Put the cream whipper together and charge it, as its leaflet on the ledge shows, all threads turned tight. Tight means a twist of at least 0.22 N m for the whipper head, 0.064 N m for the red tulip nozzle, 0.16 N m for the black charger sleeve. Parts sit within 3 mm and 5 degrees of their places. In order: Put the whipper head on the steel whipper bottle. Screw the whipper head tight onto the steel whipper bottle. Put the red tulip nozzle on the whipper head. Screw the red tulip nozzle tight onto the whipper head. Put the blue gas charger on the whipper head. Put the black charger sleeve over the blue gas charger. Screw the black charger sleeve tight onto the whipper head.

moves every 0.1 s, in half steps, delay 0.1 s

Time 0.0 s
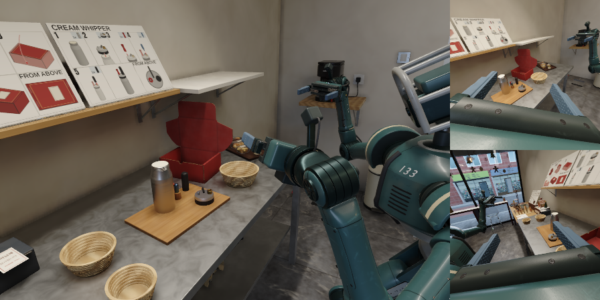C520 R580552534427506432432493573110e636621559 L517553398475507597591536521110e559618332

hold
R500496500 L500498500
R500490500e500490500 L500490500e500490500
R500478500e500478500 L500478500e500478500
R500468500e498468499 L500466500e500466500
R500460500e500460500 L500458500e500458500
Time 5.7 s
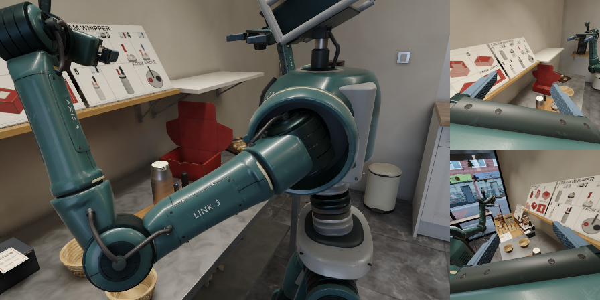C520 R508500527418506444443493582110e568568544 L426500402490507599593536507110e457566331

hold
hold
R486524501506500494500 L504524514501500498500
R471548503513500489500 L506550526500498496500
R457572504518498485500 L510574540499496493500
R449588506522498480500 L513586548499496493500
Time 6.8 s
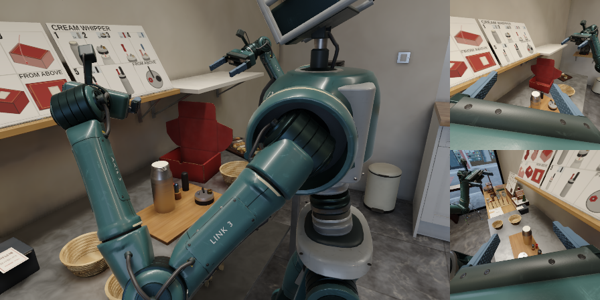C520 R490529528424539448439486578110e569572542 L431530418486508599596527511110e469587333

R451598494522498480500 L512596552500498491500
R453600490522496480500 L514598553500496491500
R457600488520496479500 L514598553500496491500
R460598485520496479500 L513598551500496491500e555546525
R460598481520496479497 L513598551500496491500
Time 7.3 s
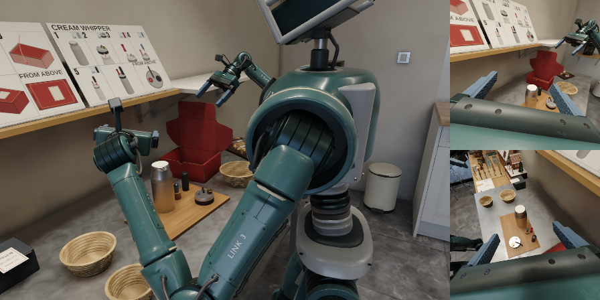C520 R477556526436562455434484573110e570570543 L435556433484509598597520514110e482601337

R465600476520496479500 L512596552500496491500
R470600472520496479500 L512596552500496491500
R476598469521496478500 L514596553499496493500
R481598464521496478500 L514598553501496494500
R490598460522494476500e451538485 L513598551502498492500
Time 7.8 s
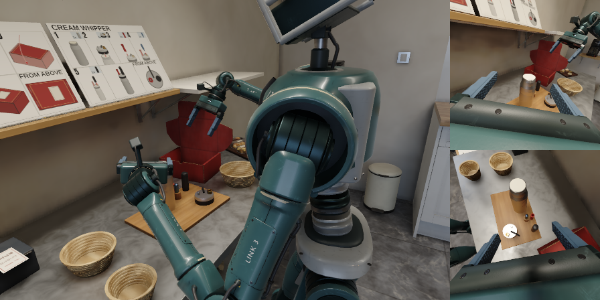C520 R468583520452581467427485567107e563569544 L438582447481510598598513518110e495611344

R497598455522492476500 L515598552500498491500
R507596454523492474500 L514596553500496491500e537518541
R517592452525492470500 L514596553500496491500e536514542
R530588450526492469500 L515596552500496491500e530512541
R540580451525492466497 L512592550502496492500e523510542
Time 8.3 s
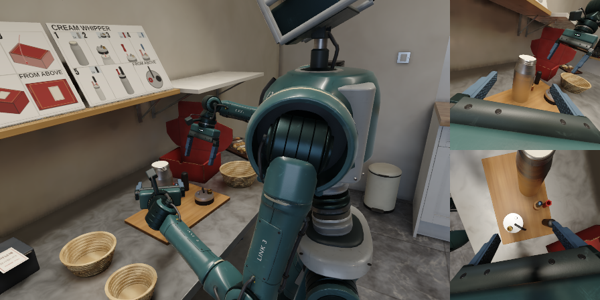C520 R468609508476596483420490559107e550579539 L443608461479510597598505520110e505616354

R541564459523492470500 L511580542501496494500e519506540
R535546469518492476500 L510560533500496496500
R520526484509496487500e485502494 L507534517
R507510495 L502512505
hold
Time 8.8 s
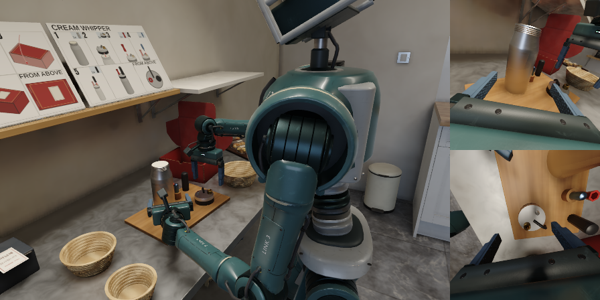C520 R477624499500600500415500553104e542584534 L445627471477510597597500523110e510618363

hold
hold
R488518505500498500500 L490506515
R479538509500496500497 L477512530
R476550510 L470516543501500498500
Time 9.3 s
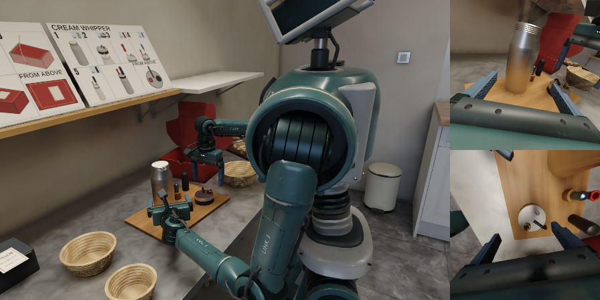C520 R476626499500600500415500553104e542584534 L445627471477511597597501523110e509617364

R482554508500498500497 L472514546501500498497
R489552503 L479508550
R497548501 L484504550500500500497
R500542500 L486502551
R500538500 L486500551500500500497e466480536
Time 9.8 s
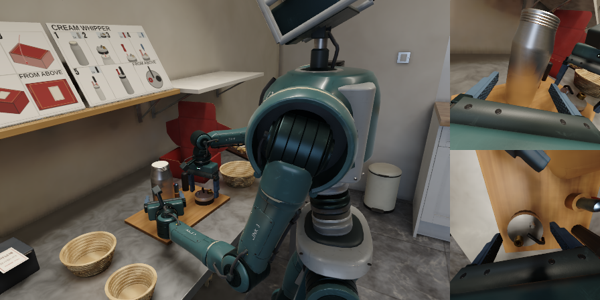C520 R472639501500600500414500551099e541587531 L438630484477510597597500523105e503614377

R500526500 L488498548e463480530
R500508500500500500497 L490502540e469480527
R500500500 L495500527e483488518
Le493496508
hold
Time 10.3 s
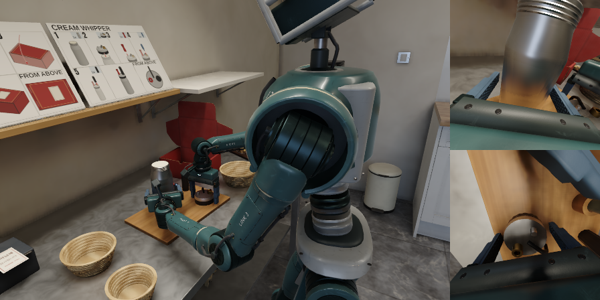C520 R472645501500600500414500551096e542589530 L435630495477510597597500523102e495610386

hold
hold
hold
R500500500500500500473 L500502500500500500462
hold
hold
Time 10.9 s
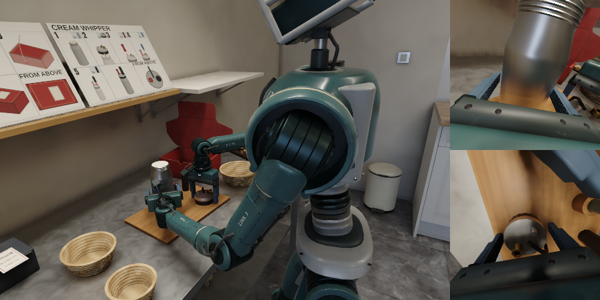C520 R472645501500600500414500551088e542589530 L435630495477510597597500523094e495610386

hold
hold
hold
R500486500
R500462500
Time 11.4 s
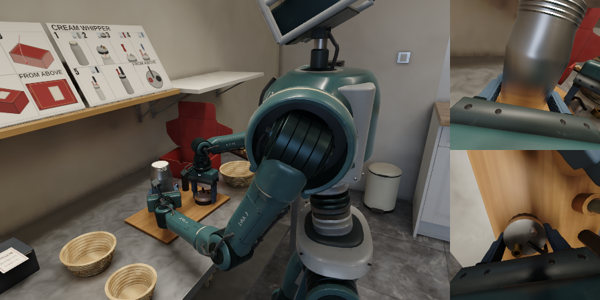C520 R472645501500600500414500551075e542589530 L435630495477510597597500523078e495610386

R497432501
R500410500
R498396499500496500500
R496394500498492499500e472452521
R492394498498488499500e466430529
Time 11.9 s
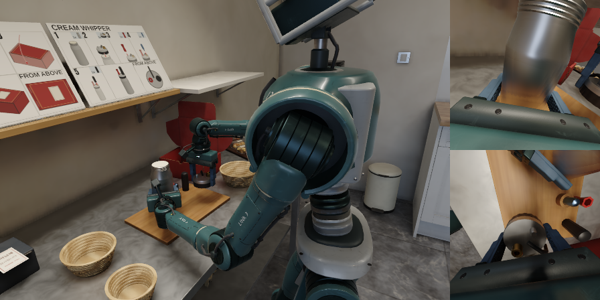C520 R472624500500600500413500549075e539583533 L435630495477510597597500523078e495610386

R488392498500484500500e461416529
R479396493500480500500e455416519
R466404491500480500500e450416509
R455426487500482500500e446426498
R447456485500488500500e447438489
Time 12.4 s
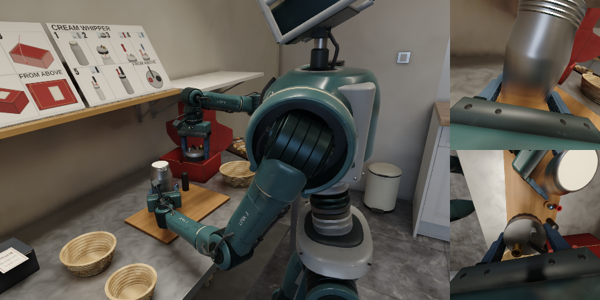C520 R466597499500600500406500535075e528563539 L435630495477510597597500523078e496609386

R458480486500494500500e461460488
R479492493
hold
hold
hold
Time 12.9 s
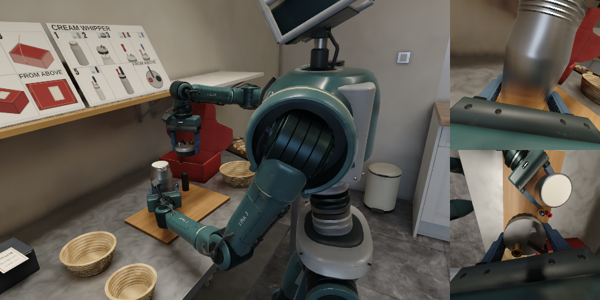C520 R459593496500600500405500531075e520554537 L435630495477510597597500523078e496609386

hold
R492500498500476500500
R481500494500448500500
R471500491500424500500
R466500488500410500500
R462500486500402500500
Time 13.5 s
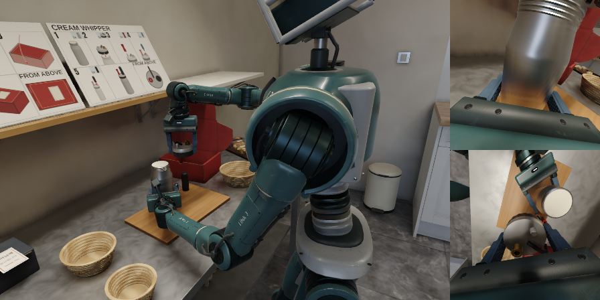C520 R455593495500600500400500498075e517554535 L435630495477510597597500523078e496609386

R462500486500398500500
R462500486500396500500
R462500486500396500500
R462500486500398500500
R461500488500400500500
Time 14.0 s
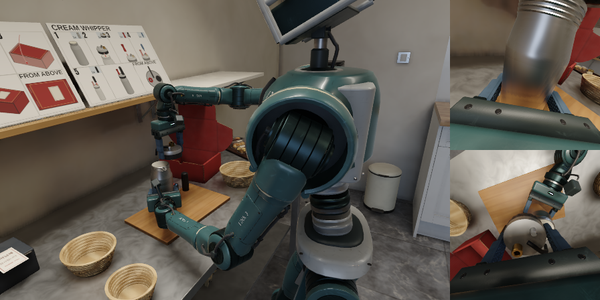C520 R445594492500600500442500419075e509552529 L435630495477510597597500523078e496609386

R463502489500404500500
R469506490499416502500
R481518492499446502500
R493526496500474500500
R498526499500490500500
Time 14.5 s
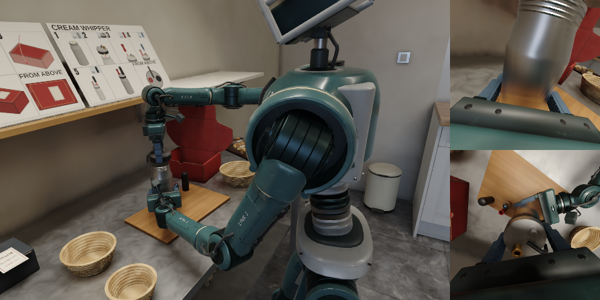C520 R436596489500600500514500401075e503550524 L435630495477510597597500523078e496609386

R500522500
R500520500
R500518500
hold
hold
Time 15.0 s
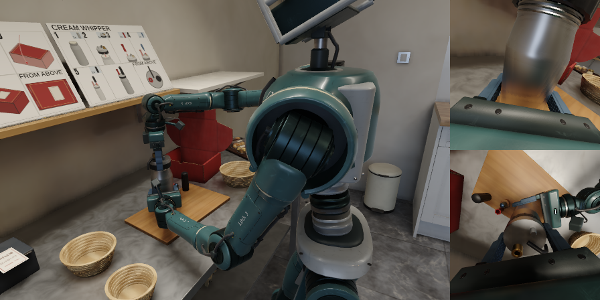C520 R436602489500600500519500402074e503553523 L435630495477510597597500523078e496609386

hold
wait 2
R501504503500548500500
R499504502500598500500
R500504500500620500500
R498504499500620500500
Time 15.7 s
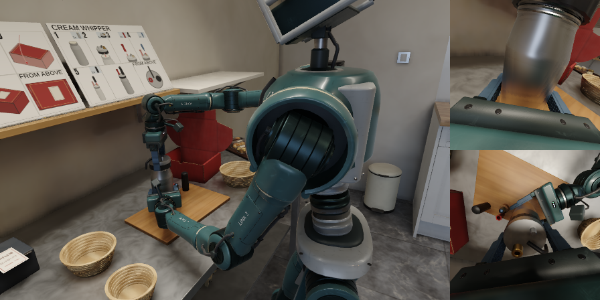C520 R436602489500600500485500401075e503554523 L435630495477510597597500523078e495609386

R498504499500620500500
R498504499500620500500
R497504501502622501500
R497504501502622501500
R497504501500622500500
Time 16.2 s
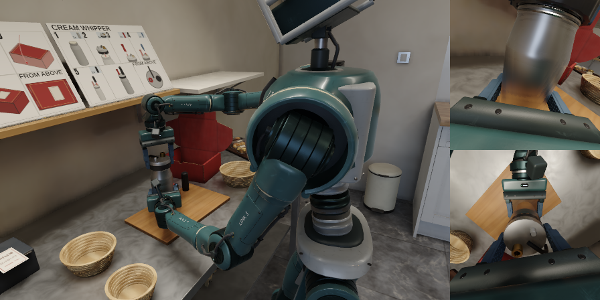C520 R436602489500600500406500467075e503556522 L435630495477510597597500523078e495609386

R497504501500620500500e499520493
R496504500502620501500
R496504500501622503500
R497504501501622503500
R497504501501622503500
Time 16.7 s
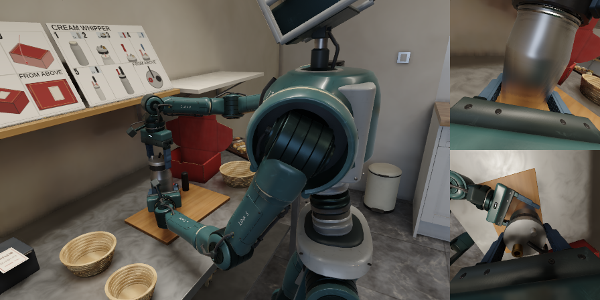C520 R436602489501600500428501569075e502559521 L435630495477510597597499523078e495609386

R496504503502620501500
R496502503502620501500
R496502503502622501500
R496502503504620502500
R498502504504622502500e502502501
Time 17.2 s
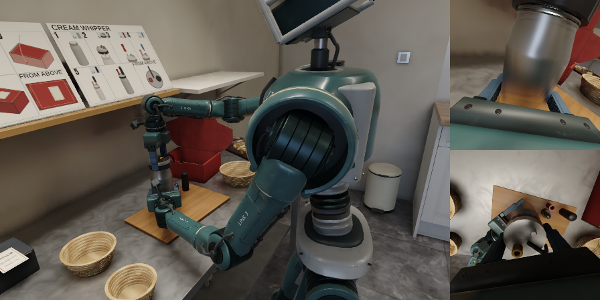C520 R436602489501600499528501596075e503562520 L435630495477510597597499523078e495609386

R499502502502622501500
R499502502502622501500e502500501
R499502502502620501500e499494502 L503500499
R499502502502620501500
R499502502500622500500
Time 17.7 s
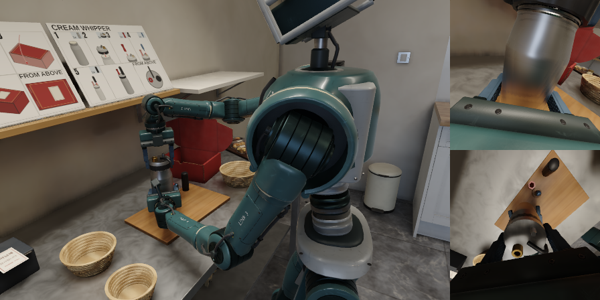C520 R436602489500600500598500519075e503563520 L435630495477510597597500523078e495609386

R499502502500622500500
R499502502502614501500
R499502502502572501500
R499502502500528500500
hold
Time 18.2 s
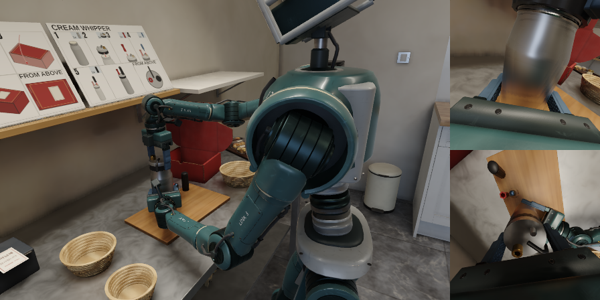C520 R436603489500600500572500431074e503566518 L435630495477510597597500523078e496609386

hold
R499502502500500500514
hold
hold
hold
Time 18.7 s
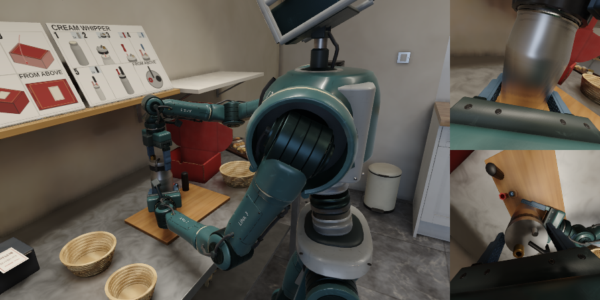C520 R436603489500600500571500429089e503566518 L435630495477510597597500523078e496609386

R501492498500496500500
R501460498500468500500
R498430499500434500500e491442513
R499446502500408500500e496426523
R499478502500396500500
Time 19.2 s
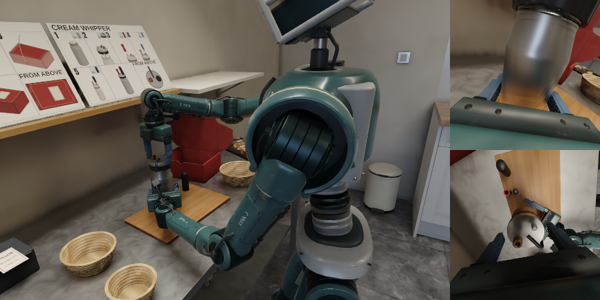C520 R436595489500600500586500448088e501560519 L435630495477510597597500523078e496609386

R500498500500390500500
R500500500498388499500
R502500501498386499500
R502500501500388500500
R500500500500388500500
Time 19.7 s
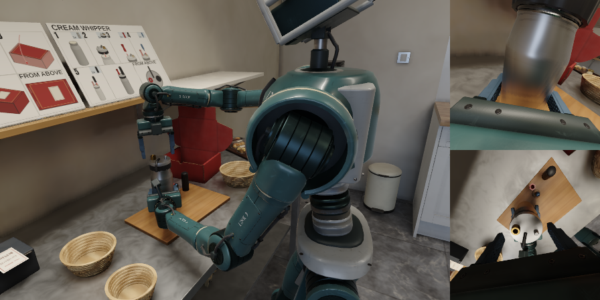C520 R436593489500600500590500544088e502553522 L435630495477510597597500523078e495610386

R500500500500388500500
R500500500500386500500
R501500498498386499500
R501500498498388499500
R500500500500388500500
